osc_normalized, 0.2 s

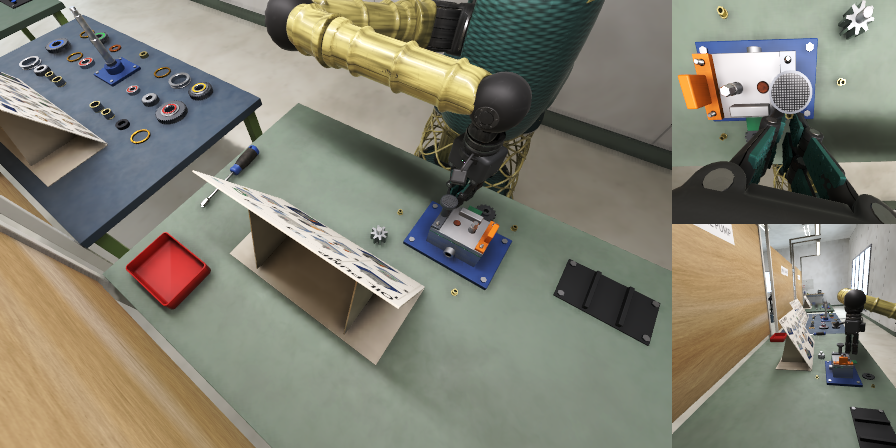R 645 1 106, 0 0 -100, -50 -87 0, 9. Base. Camera 1113 -21 674, -44 -29 -85, -43 90 -8

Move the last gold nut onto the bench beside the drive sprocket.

[-0.011, -0.032, 0.000, 0.002, -0.002, 0.416, 1.00, 0.000, 0.000, 0.000]
